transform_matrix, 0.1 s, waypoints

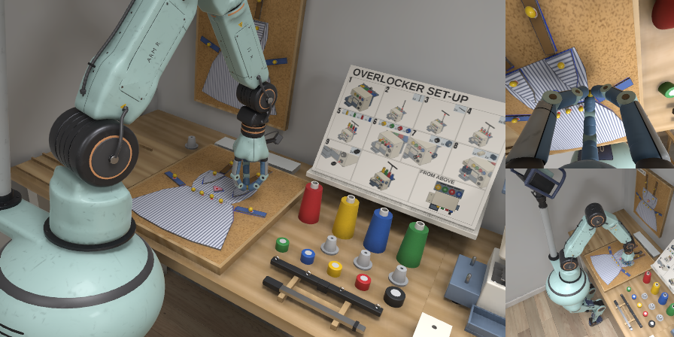R 368 -105 50, -1 0 -100, -78 -62 1, 5, tips 0 -10 146, 10 5 146, -9 5 146. Base. Camera -525 -574 668, 78 40 -49, 50 -86 9
matrix: 0.624 -0.781 -0.009 0.368 -0.781 -0.624 0.001 -0.105 -0.006 0.006 -1.000 0.050; gripper: 0.005; thumb: 0.000 -0.010 0.146; index: 0.010 0.005 0.146; middle: -0.009 0.005 0.146
base: 0.000 0.000 0.000

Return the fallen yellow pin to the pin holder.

matrix: 0.888 -0.460 -0.007 0.379 -0.459 -0.888 0.006 -0.104 -0.009 -0.002 -1.000 0.054; gripper: 0.000; thumb: 0.000 -0.004 0.142; index: 0.001 0.001 0.140; middle: 0.000 0.000 0.141
